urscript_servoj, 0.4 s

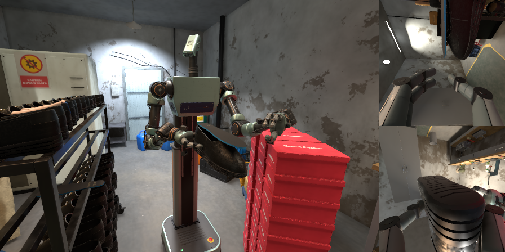R joints -1 9 121 45 -36 -121, 598 -168 210, 91 42 -2, -42 91 -2, 60, tips 0 -40 145, 12 38 146, -12 37 146. L joints 39 -4 77 -110 65 121, 707 5 270, 48 -88 -5, -3 5 -100, 22, tips 0 20 146, 12 -19 147, -12 -19 147. Torso joints 855. Camera 1129 -439 407, -91 35 -21, 36 93 0
servoj([-0.0124, 0.1603, 2.1181, 0.7836, -0.6351, -2.1046]) # right
rq_move(133) # right
set_thumb([0.000, -0.040, 0.145]) # right
set_index([0.012, 0.038, 0.146]) # right
set_middle([-0.012, 0.037, 0.146]) # right
servoj([0.6851, -0.0632, 1.3418, -1.9183, 1.1382, 2.1041]) # left
rq_move(210) # left
set_thumb([0.000, 0.020, 0.146]) # left
set_index([0.012, -0.019, 0.147]) # left
set_middle([-0.012, -0.019, 0.147]) # left
set_torso([0.855])

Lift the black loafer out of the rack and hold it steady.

servoj([0.0946, 0.1444, 1.9837, 1.1265, -0.7462, -2.4047]) # right
rq_move(163) # right
set_thumb([0.000, -0.006, 0.135]) # right
set_index([0.012, 0.016, 0.141]) # right
set_middle([-0.012, 0.006, 0.138]) # right
servoj([0.6834, -0.0632, 1.3454, -1.9186, 1.1392, 2.1054]) # left
set_thumb([0.000, 0.021, 0.146]) # left
